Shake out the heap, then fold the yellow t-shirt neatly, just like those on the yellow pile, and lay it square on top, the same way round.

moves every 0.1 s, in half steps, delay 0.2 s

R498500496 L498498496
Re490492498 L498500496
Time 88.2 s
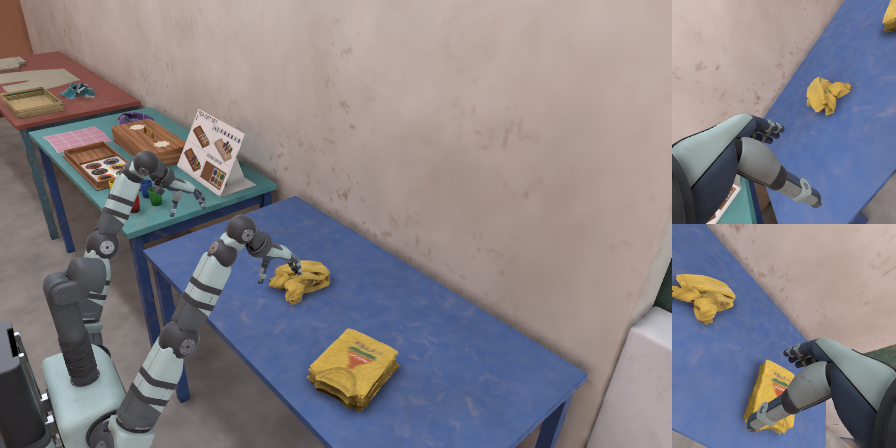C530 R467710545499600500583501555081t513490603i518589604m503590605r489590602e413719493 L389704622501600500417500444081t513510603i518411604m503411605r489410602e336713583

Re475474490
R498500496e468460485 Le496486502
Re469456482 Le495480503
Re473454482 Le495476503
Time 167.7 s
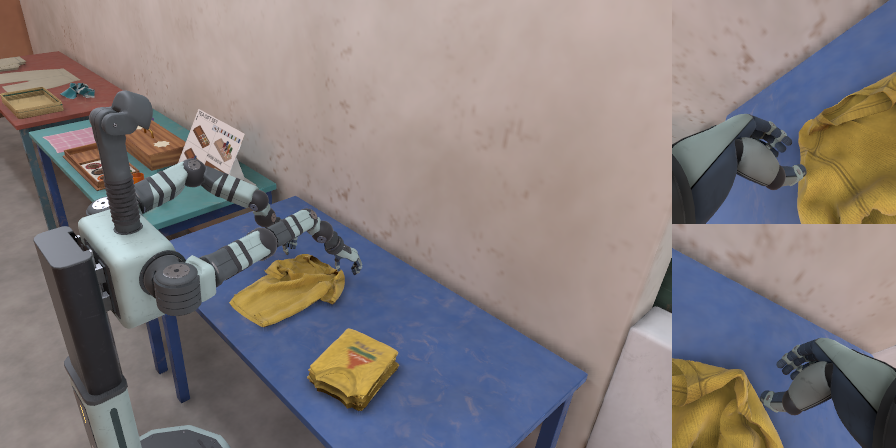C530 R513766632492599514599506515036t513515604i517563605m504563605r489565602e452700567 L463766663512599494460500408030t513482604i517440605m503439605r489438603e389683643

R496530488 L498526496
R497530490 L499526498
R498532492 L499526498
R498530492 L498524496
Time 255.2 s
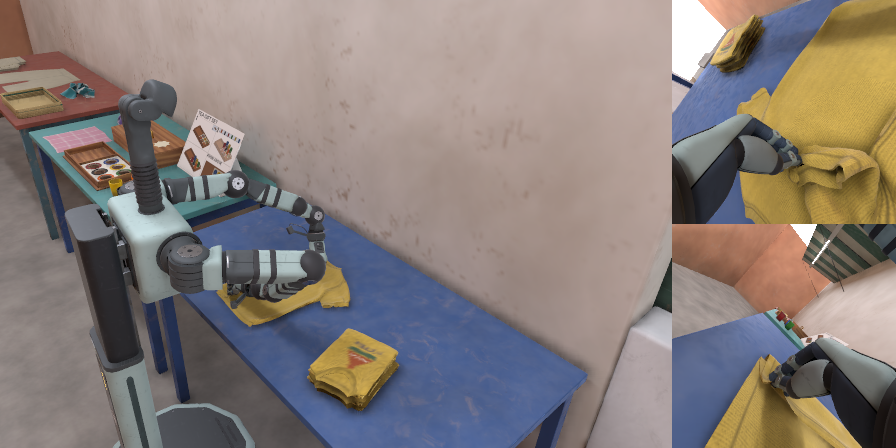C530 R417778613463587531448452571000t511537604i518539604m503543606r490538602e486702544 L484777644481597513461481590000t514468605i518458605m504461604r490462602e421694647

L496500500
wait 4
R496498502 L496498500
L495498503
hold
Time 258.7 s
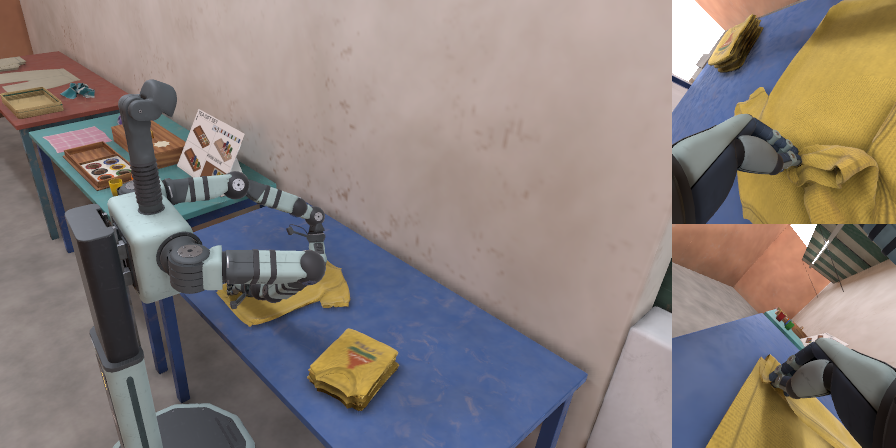C530 R417778613463587531448452571000t511537604i518539604m503543606r490538602e486702544 L484777644481597513461480590000t515468605i518458605m504461604r490462602e422695647

R504494489 L508490489
R505498488 L509494487
R506500490 L509498487
R504502491 L509502487
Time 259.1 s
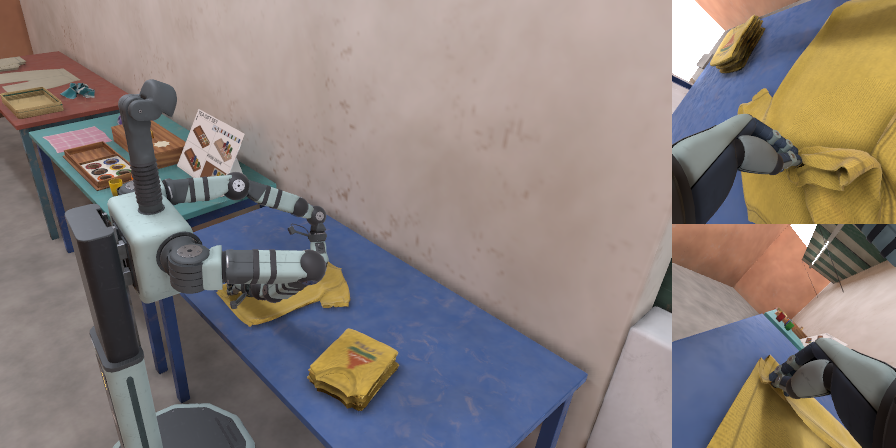C530 R417777612463587531448452571000t511537604i518539604m503543606r490538602e486701543 L486776643481597513461480590000t515468605i518458605m504461604r490462602e422696645

R504504491 L510504488
R503504492 L505504488
R502504495 L501502493
hold
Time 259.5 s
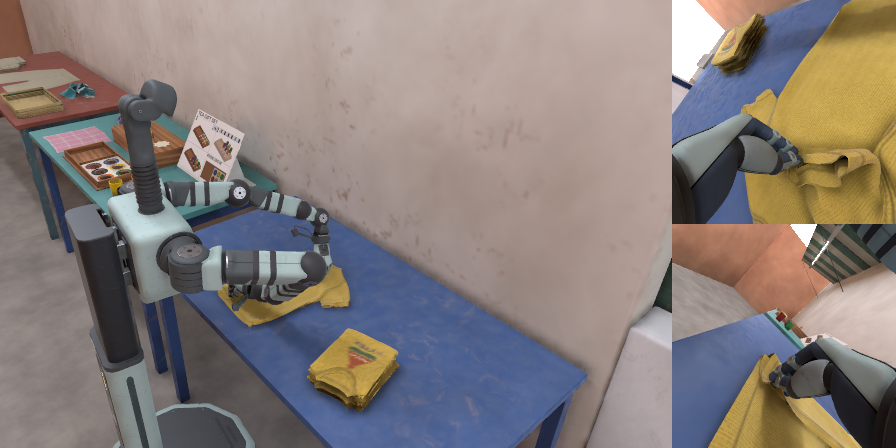C530 R419777610463587531448452571000t511537604i518539604m503543606r490538602e486701541 L489777640481597513461480590000t515468605i518458605m504461604r490462602e424701641

L495500498
hold
hold
hold
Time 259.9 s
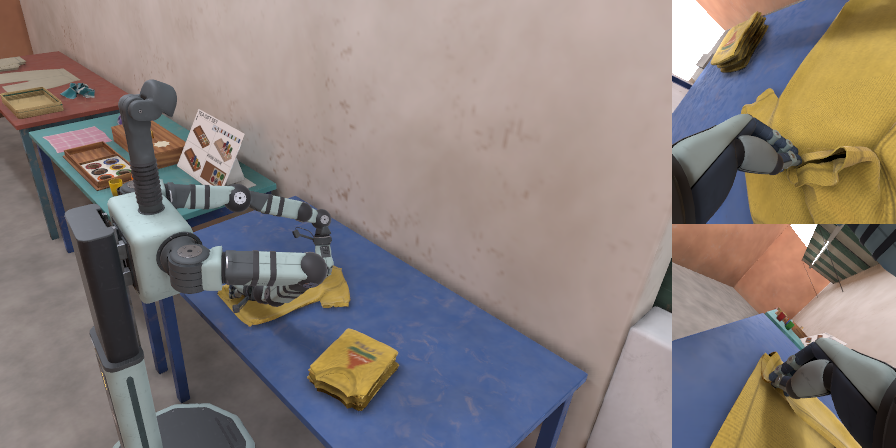C530 R419778609463587531448452571000t511537604i518539604m503543606r490538602e487701540 L490777640481597513461480590000t515468605i518458605m504461604r490462602e424703640

Rt508537475 Lt505457473i497525486
Rt506527484i498486492m501492495r499504500 Lt503467482i498517491m500504497r499496501
Rt503506497i500503500m501502498r499510500 Lt500489494i499501498m500493500r500493500
Rt502489501i500513502m501509500r500512500 Lt498506499i500489500m500487501r499482502
Rt503487501i500515501m501510500 Lt498509499i500487500m500486501r500487501
Rt504486501i499513499m500508500r501508500 Lt498512500i500489500r500492499
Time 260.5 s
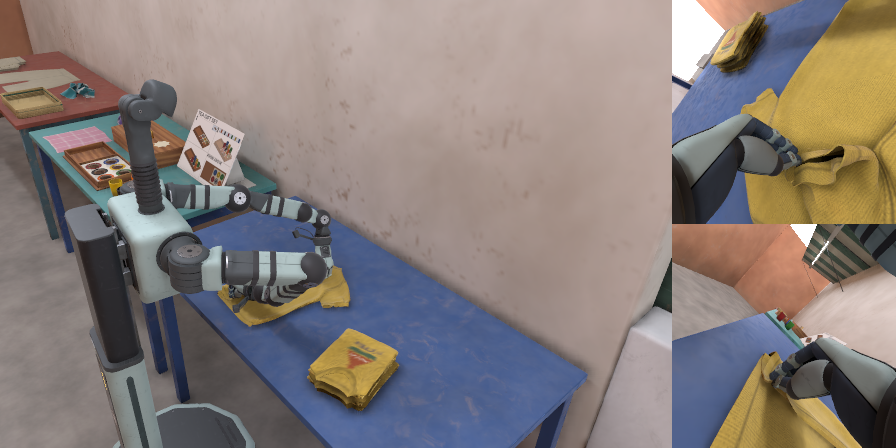C530 R419778609463587531448452571000t510537603i518541605m503546605r489544602e487701540 L490777639481597513461480590000t514467604i517456605m504456604r489456602e424703640

Rt501494500i500505499m500503500r500505500 Lt499505500i500495500
Rt500499500i500501500 Lt500501500i500499500m500499500
Rm500499500 Li500501500
Ri500499500
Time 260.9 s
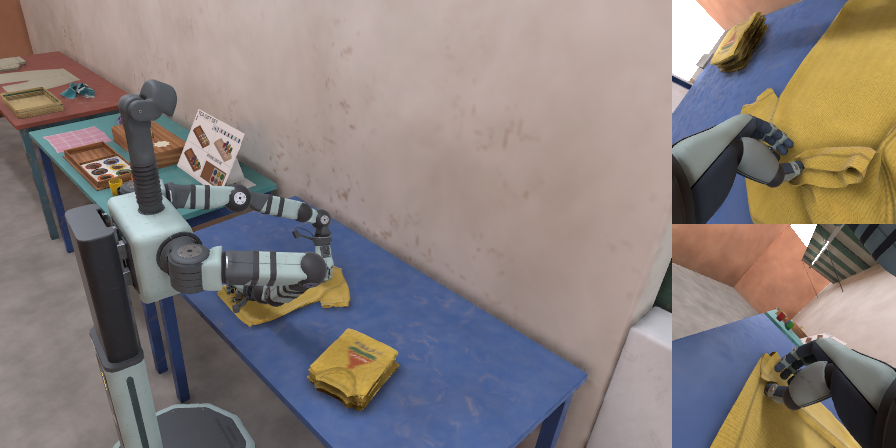C530 R419778609463587531448452571018t513524604i518555605m503554605r489554602e487701540 L490777639481597513461480590020t512477604i518444605m504445605r489445602e424703640

Ri500499500
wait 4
L493498499
hold
hold
hold
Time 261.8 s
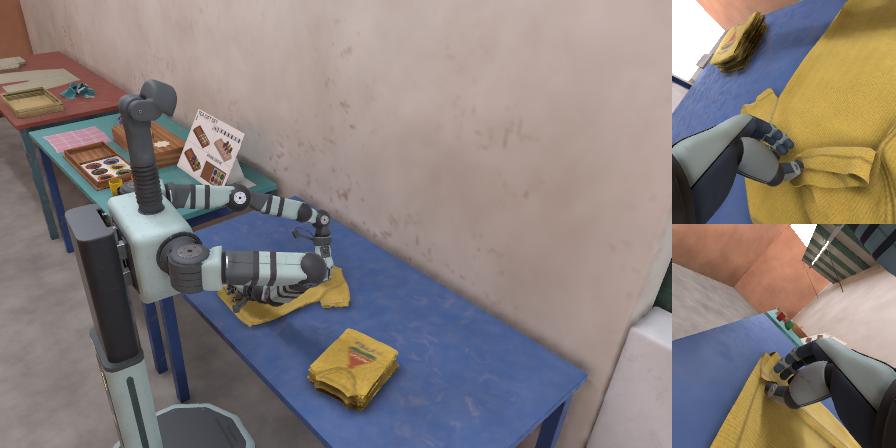C530 R419778609463587531448452571016t513525604i518554605m503554605r489554602e487701540 L490777639481597513461480590019t512476604i517445605m504445605r489445602e424703640

hold
R498496501t500497500i500503500m500503500r500503500 L495492498t500503500i500497500m500497500r500496500
R498490501e501498493 L495488498t500504500i500496500
R497478499 L494480501i500497500
R498470496 L493472499
R500464496 L495464498
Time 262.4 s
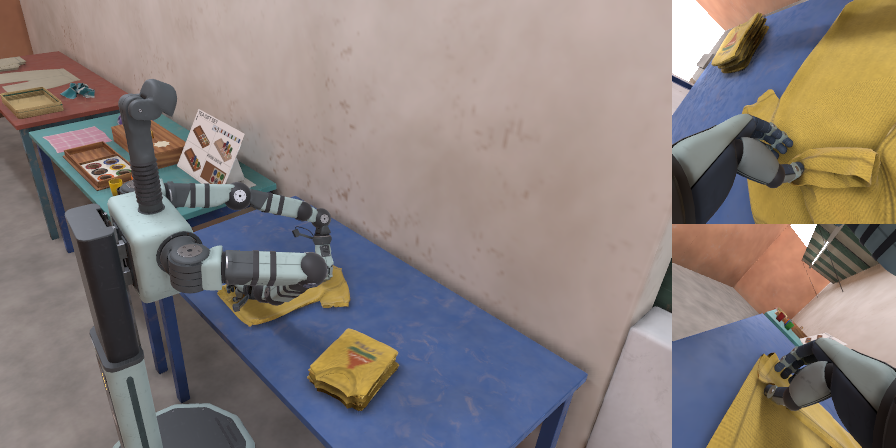C530 R420777609463587531448452571021t513522604i518556605m503556605r489557602e487701540 L490776639481597513461480590024t512479604i518442605m504442605r489442602e424701640

R502460495 L495462498
R505464493497500499500 L492464502499498498500
R510470488494500496500 L487468502496496497500
R523474479492500493500 L471472501494494496500
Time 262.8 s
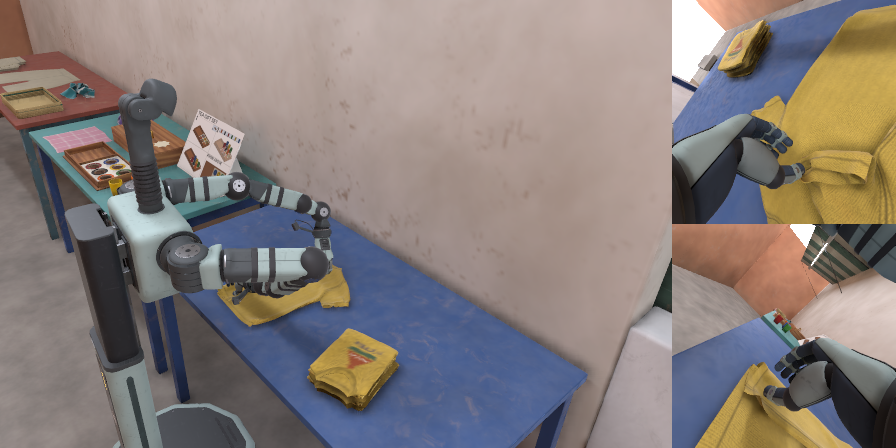C530 R420769608463587531448452571022t513522604i518557605m503557605r489557602e488695537 L489769639482597513461480590026t512480604i518442605m504442605r489441602e424694642

R538476469489500492500 L453474501491492496500
R553478462487502493500 L435474499489492496500e452442565
R563480457487502491500 L420478498489492496500
R575482453488500490500 L411480493490492494500
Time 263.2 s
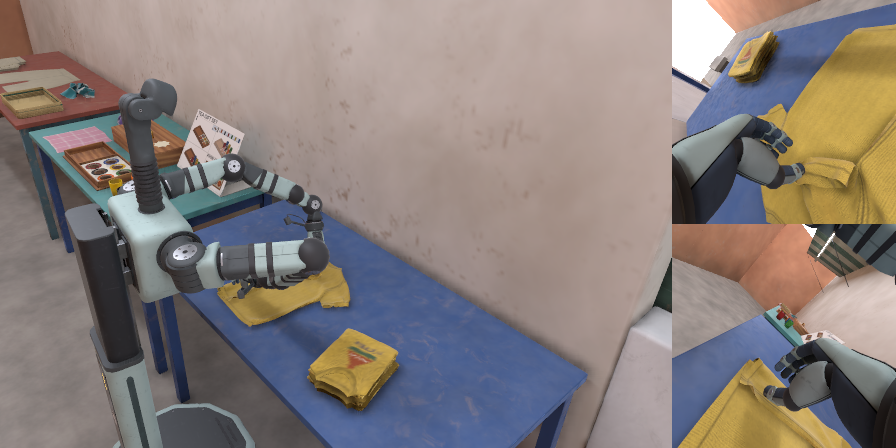C530 R427764603467591525446460574022t513522604i518557605m503557605r489557602e488685532 L483763640484598507456486589026t512480604i518442605m504442605r489441602e419681650

R579484453488500490500 L409484488490492494500
R581488457487500491500 L413488483489492496500
R580492464487500491500 L419492478489492496500
R574494474487502493500 L434496471492494497500
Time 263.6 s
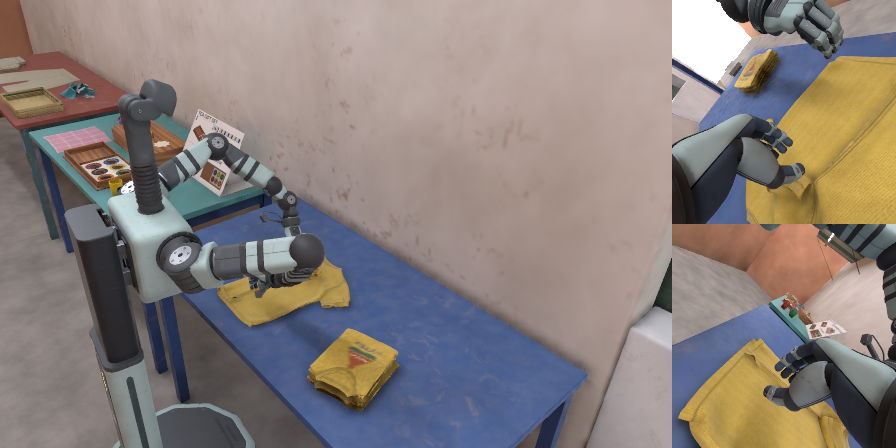C530 R444760592473595517445470578022t513522604i518557605m503557605r489557602e486674519 L464759637488599499450495587026t512480604i518442605m504442605r489441602e405669665

R568496484489502492500e495488489 L446500464493496499500
R568498493490502494500 L455500455495496498500e480500514
R570500501493502495500 L461502446497496499500e490500507
R572500509493502495500 L468502436497496499500e502502499
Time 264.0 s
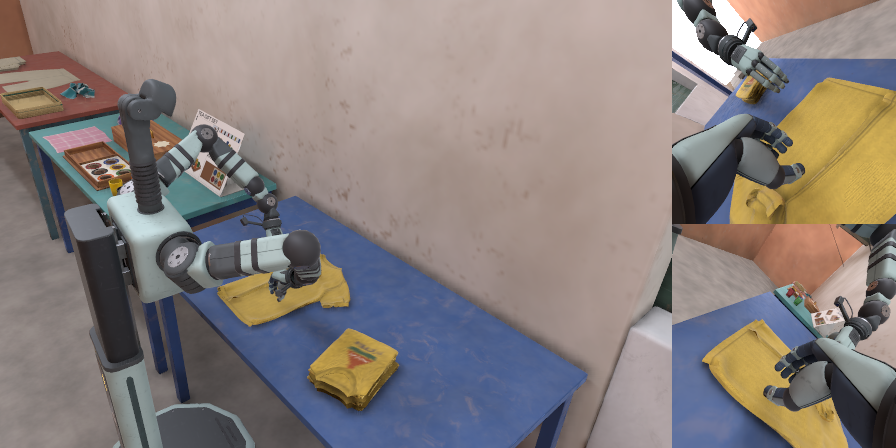C530 R460759587479597509444480581022t513522604i518557605m503557605r489557602e483669514 L451759630490599493447501585026t512480604i518442605m504442605r489441602e395665671

R575502511493502495500 L472502431497496499500e511502495
R578502517493502495500 L476504427497496499500e521502487
R580502520493502495500 L480504425499496498500e526506485
R577504524495502494500 L485504425499496498500
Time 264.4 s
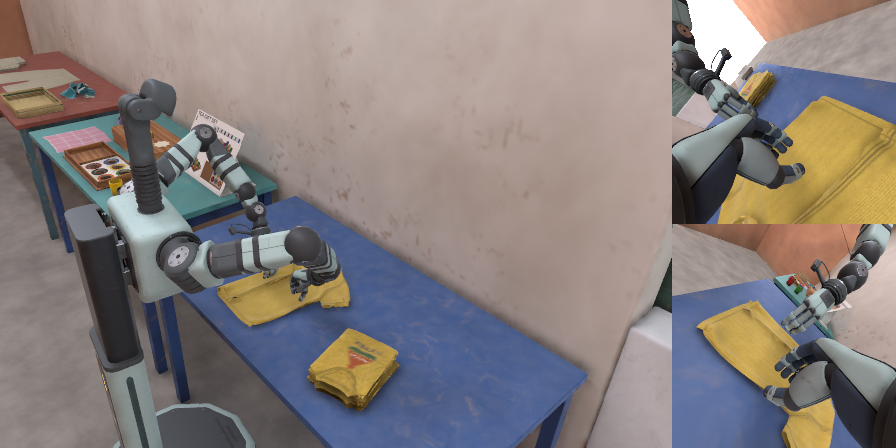C530 R477760589482598504445486582022t513522604i518557605m503557605r489557602e484668517 L445760617492599491444503583026t512480604i518442605m504442605r489441602e394665672

R573504528495504494500 L486506428497496499500
R568506533493504495500 L488508432496498497500
R562506534494502496500 L491510437496498497500
R552512532496504497500 L494514445
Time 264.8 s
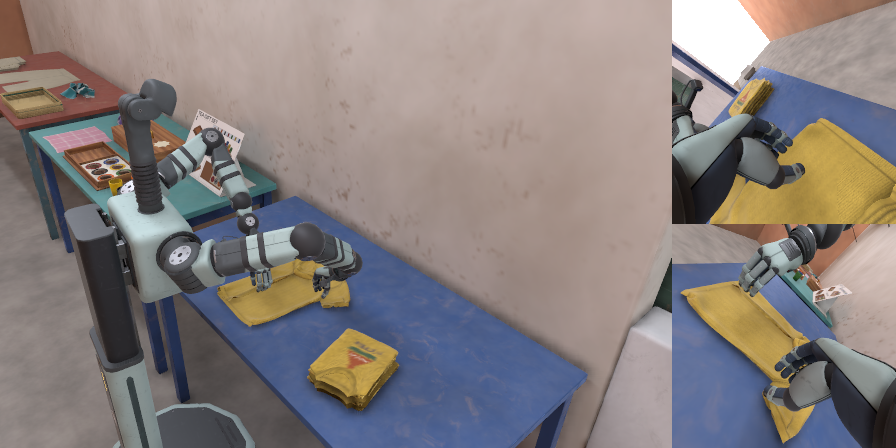C530 R494761594486599500446492584022t513522604i518557605m503557605r489557602e485671526 L442761600493599490442504581026t512480604i518442605m504442605r489441602e400666668

R545516531499506498500 L497520450497498499500
R536520527 L499522458498500496500
R529522521502504499500 L500520464498500496500
R522520518501504497500 L502516472
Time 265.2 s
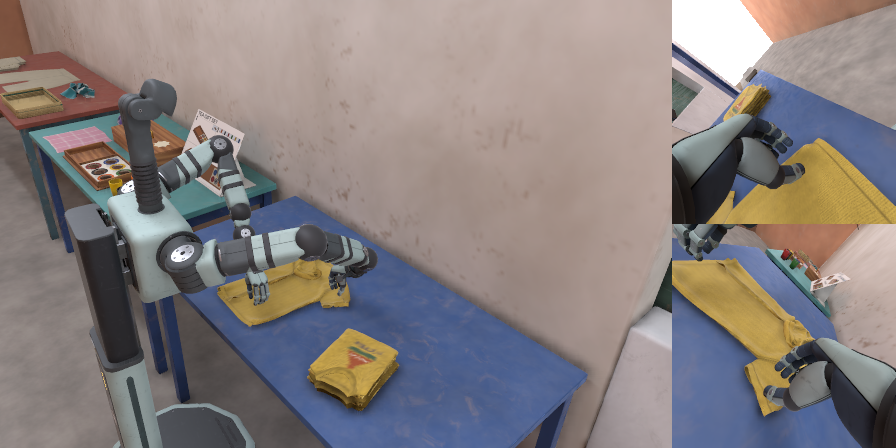C530 R506765601486599498449495586022t513522604i518557605m503557605r489557602e487678536 L442765589494599488441506580026t512480604i518442605m504442605r489441602e408670662

R518516513 L500512478
R509508509500502500500 L500508487
R503504505500502500500 L498506492
R501500502
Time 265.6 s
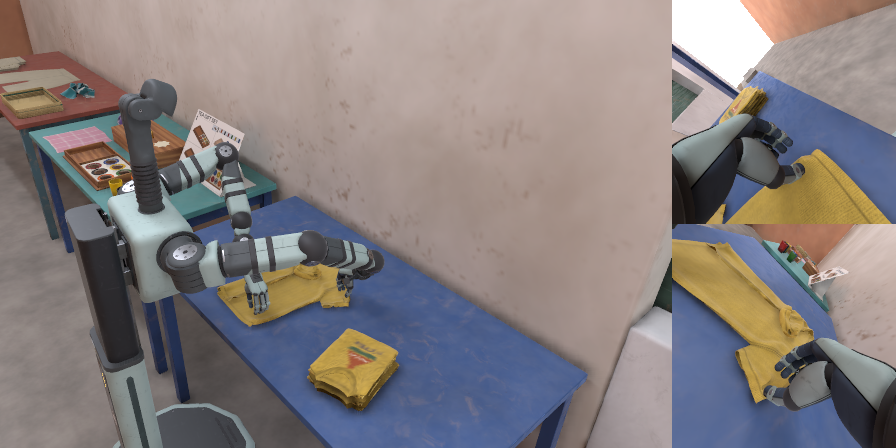C530 R511769605487599498450495587022t513522604i518557605m503557605r489557602e487685542 L443768583495599487441507580026t512480604i518442605m504442605r489441602e413675658

hold
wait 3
L500500500
L501500502
hold
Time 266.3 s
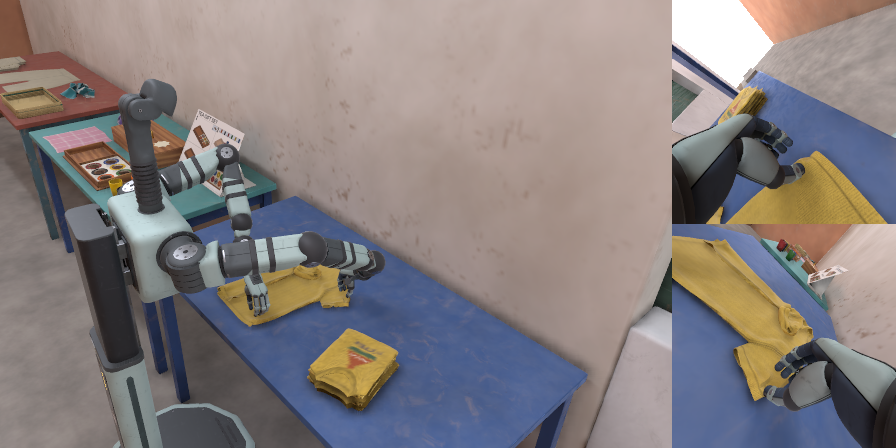C530 R512769605487599498451495587022t513522604i518557605m503557605r489557602e487687543 L443769582495599487441507580026t512480604i518442605m504442605r489441602e414676657

hold
hold
R494496505500502500500t500503500i500497500m500497500r500497500
R489494510500504500500t500505500i500496500m500495500r500495500
R481488521499508498500i500496500r500495500
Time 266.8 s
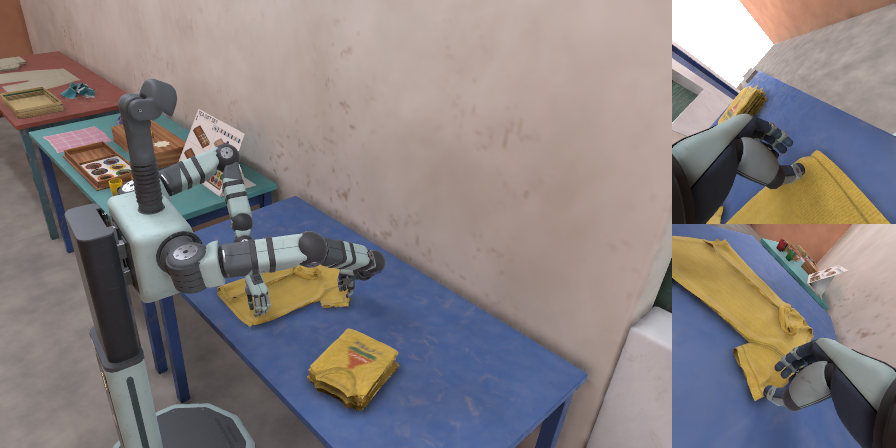C530 R512769605487599498451495587022t513522604i518557605m503557605r489557602e487687542 L443769582495599487441507580026t512480604i518442605m504442605r489441602e414676657

R475482530497512499500t500504500i500495500m500495500r500495500 L497498499
R468478543497516499500t500504500i500495500m500495500r500495500
R464478552497520499500i500495500m500495500r500495500
R458478559496524497500t500504500i500495500m500495500r500495500
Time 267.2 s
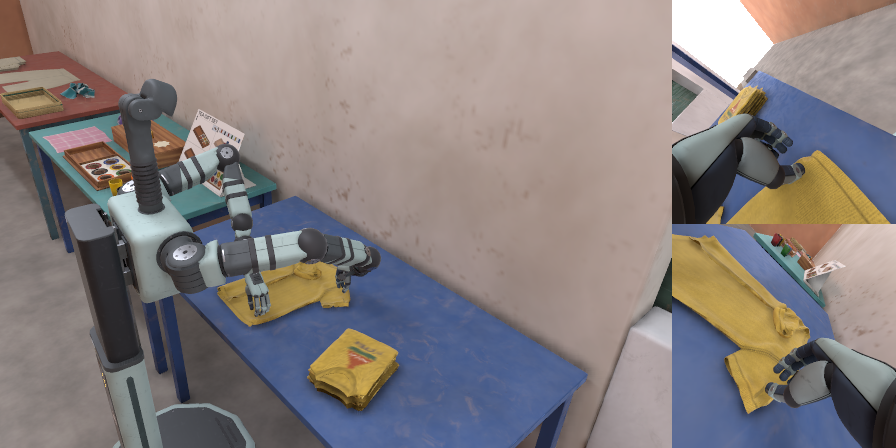C530 R509767609487599498456496590012t513527604i518552605m503551605r489552602e486684543 L443769582495599487441507580026t512480604i518442605m504442605r489441602e414676657

R455482561496524497500t500504500i500495500m500495500r500495500
R455486563497524499500t500504500i500495500m500495500r500495500
R455492565497524499500t499504500i500496500e489502532
R452498569500522500500t499504500
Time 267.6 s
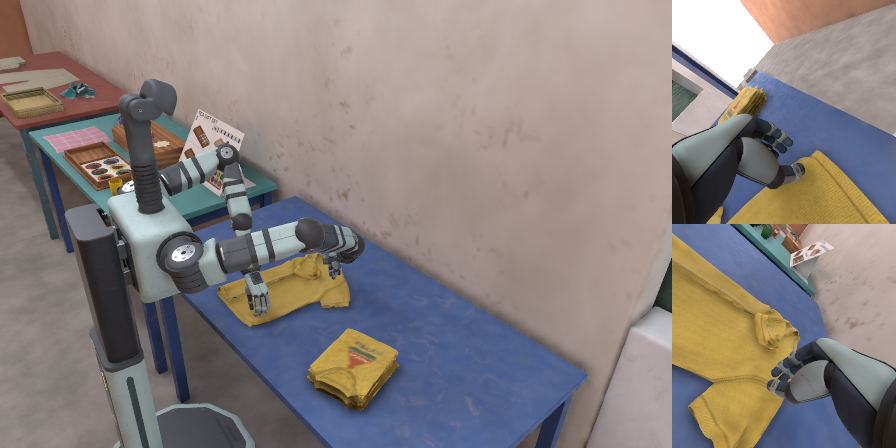C530 R501763622488599497472499596002t513531604i518546606m503545605r489545602e484678547 L443769582495599487441507580026t512480604i518442605m504442605r489441602e414676657

R448502571500522500500t500504499i500496499m500498500
R446504574500522500500t502517492i499488495m500495497
R447506572502522499500t502520492i498488495m501494497
R453508562502522499500t501509497i498494498m500498499
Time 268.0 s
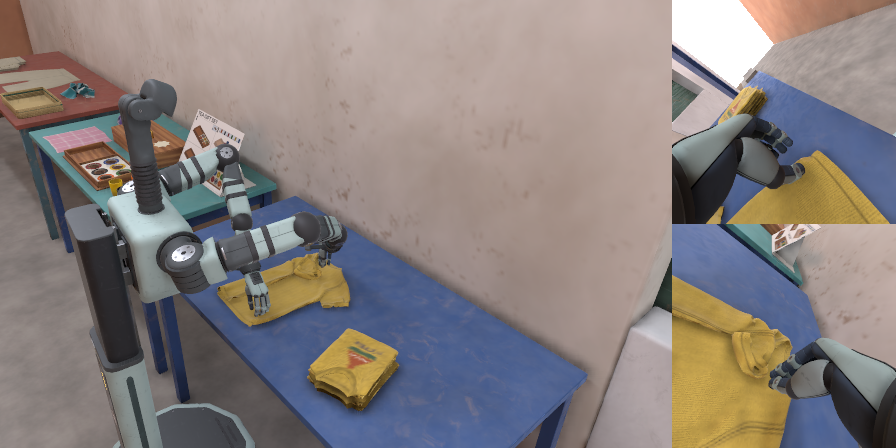C530 R491763637488599498489500599000t512534605i518543606m503542605r489542602e482679555 L443769582495599487441507580026t512480604i518442605m504442605r489441602e414676657

R463512550500520500500t501502500i499497499m501500500
R473522531500514500500t501501499i502497499m499500500
R482532518502510499500t501500499i501498499
R488542508
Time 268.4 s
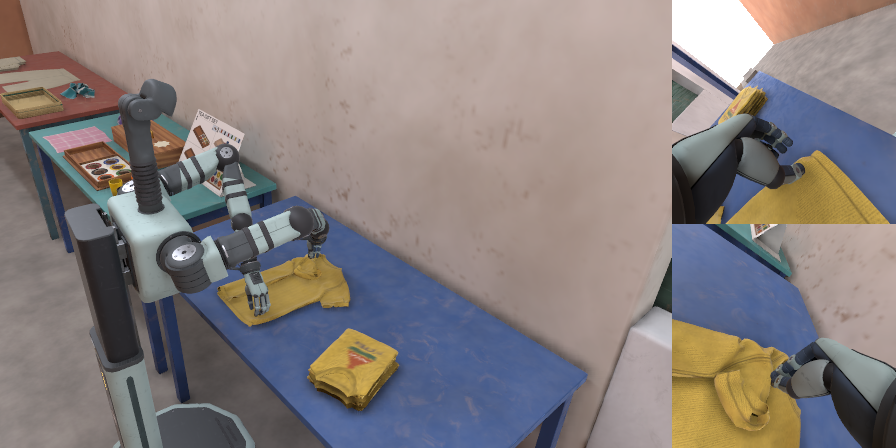C530 R481765651488599500505500600000t511537604i517543606m503541605r489542602e477681565 L443769582495599487441507580026t512480604i518442605m504442605r489441602e414676657

R491544500t501502499m500499500
R495534498t501503499
R496522497m501499499
R496510497i500499499m501498499r500497500
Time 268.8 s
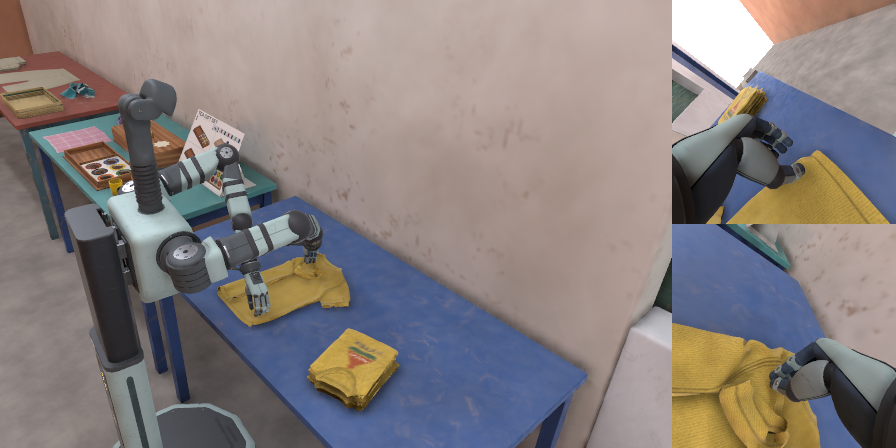C530 R478774653488599501509500600000t511534604i518540605m503541605r489542602e475687569 L443769582495599487441507580026t512480604i518442605m504442605r489441602e414676657

Rt503518492i499490495m501494497r500496500
Rt505531482i498482490m501490494
Rt507537475i496479487m501488493
Rt507534477i496482489
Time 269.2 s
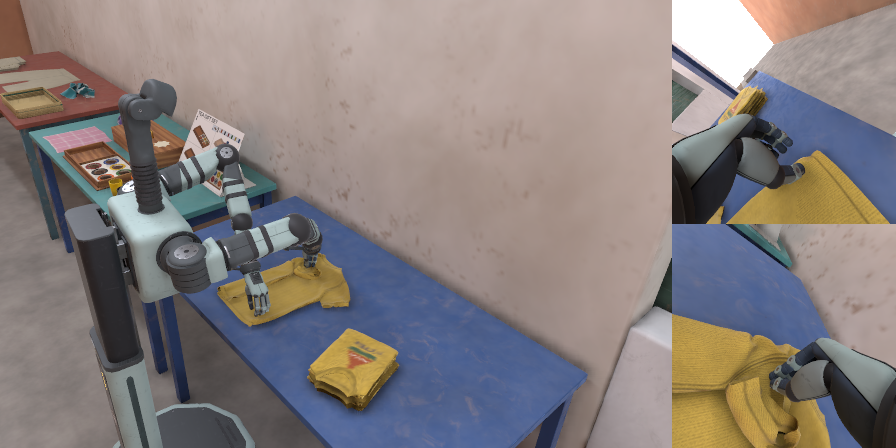C530 R478777653488599501509500600000t511535603i519539604m503540605r489540602e475689569 L443769582495599487441507580026t512480604i518442605m504442605r489441602e414676657

Ri497482489
R498498496i497481488
R498498492m501486492
R495500487
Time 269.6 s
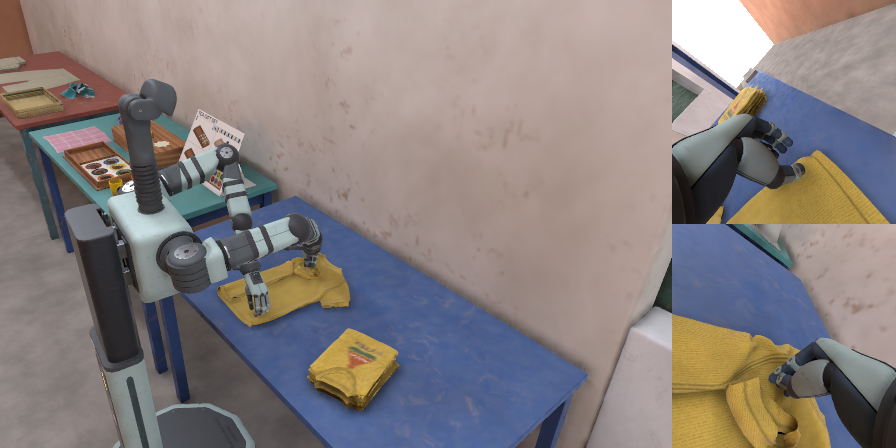C530 R478777653488599501509500600000t511542602i518536603m503541605r489538602e475689569 L443769582495599487441507580026t512480604i518442605m504442605r489441602e414676657

R495500480
R495500473
R495498469
R495500467e514496475
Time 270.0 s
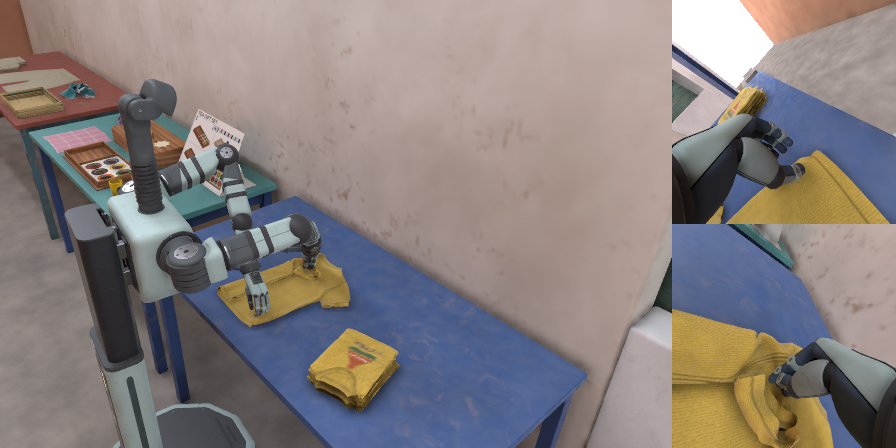C530 R478777650488599501509500600000t511542602i518536603m503541605r489538602e476688567 L443769582495599487441507580026t512480604i518442605m504442605r489441602e414676657

R495502464e515498472
R495502462e514498475
R493500463e513496473
R494500465
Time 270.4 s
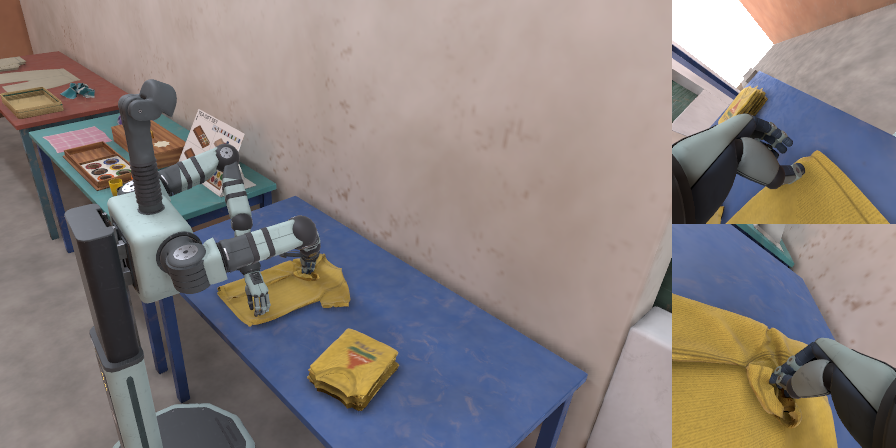C530 R477777643488599502509500600000t511542602i518536603m503541605r489538602e479686562 L443769582495599487441507580026t512480604i518442605m504442605r489441602e413676657

R495500464
R496500466
R497500468
R499492471
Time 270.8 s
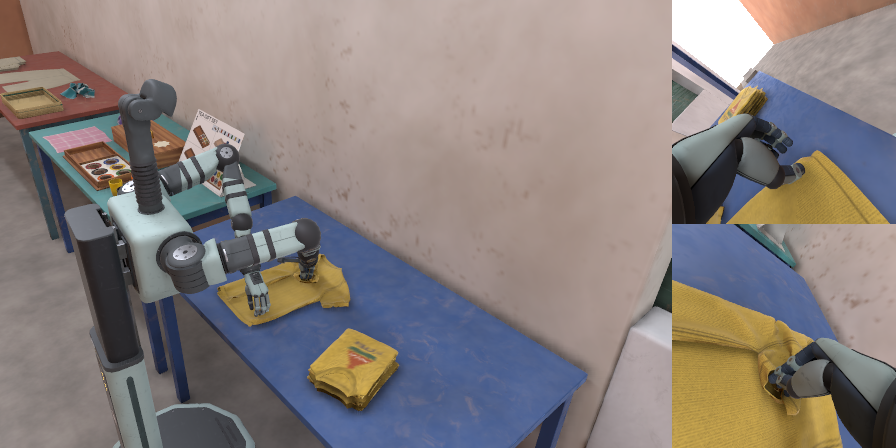C530 R476778635488599502509499600000t511542602i518536603m503541605r489538602e482685555 L443769582495599487441507580026t512480604i518442605m504442605r489441602e414676657

R501482475
R499478480
R501478484
R499484489
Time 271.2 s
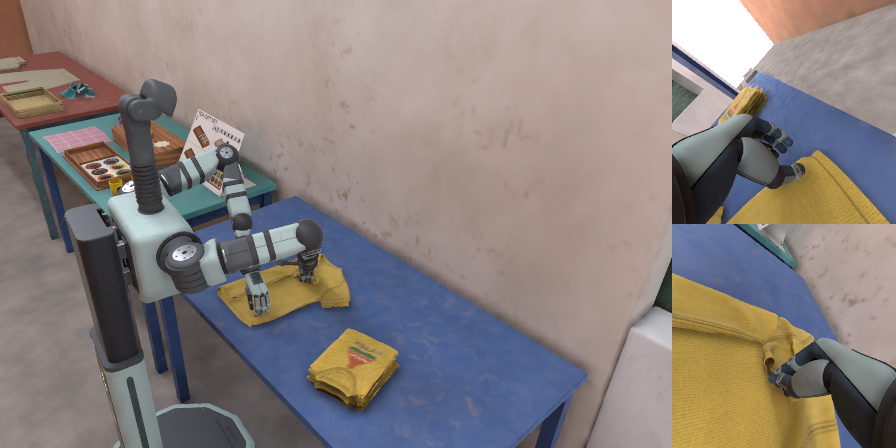C530 R476775629488599502509499600000t511542602i518536603m503541605r489538602e484682550 L443769582495599487441507580026t512480604i518442605m504442605r489441602e414676657

R499490494
Rt503509497i500497499m500497498r500504500
R499498498t502506498i500499500m500498499
Rt501503498i501501500m500499499
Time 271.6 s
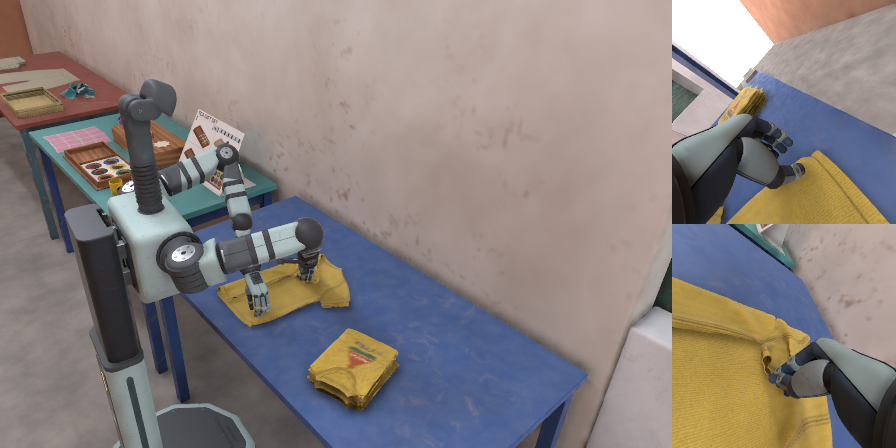C530 R477773628488599502509499600000t511541602i518536603m503541605r489538602e484679548 L443769582495599487441507580026t512480604i518442605m504442605r489441602e414676657

R497498499t500499499i500502500m500499499
Rt500498500i501502501m500499500
Rm499500500
R503496496500498500500t500496500i502505501m499502500r500503500
